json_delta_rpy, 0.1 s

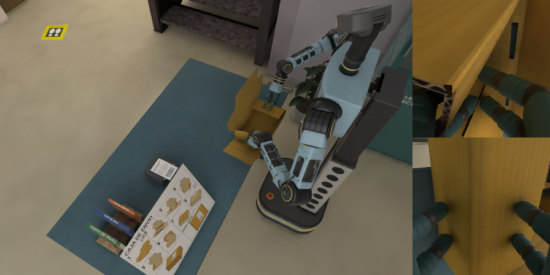R 328 -99 858, 1 63 -78, 1 78 63, 62, tips 19 -38 131, 19 40 131, -19 39 131, -19 -38 131. L 331 116 812, 34 -41 -84, 17 91 -38, 0, tips 18 3 129, 19 -10 131, -19 -9 132, -19 6 131. Base. Camera 108 932 2121, 29 -46 -84, -88 -48 -4

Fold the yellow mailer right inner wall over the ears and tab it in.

{"right": {"position": {"x": 0.2, "y": 0.5, "z": -3.6}, "rotation": {"roll": -3.8, "pitch": 0.0, "yaw": 0.1}, "grip": 0.27, "index": {"index_x": 0.0, "index_y": -1.6, "index_z": 0.0}, "middle": {"middle_x": 0.0, "middle_y": -1.8, "middle_z": -0.1}, "ring": {"ring_x": 0.0, "ring_y": 1.9, "ring_z": 0.0}}, "left": {"thumb": {"thumb_x": 0.0, "thumb_y": 0.9, "thumb_z": 0.1}}}
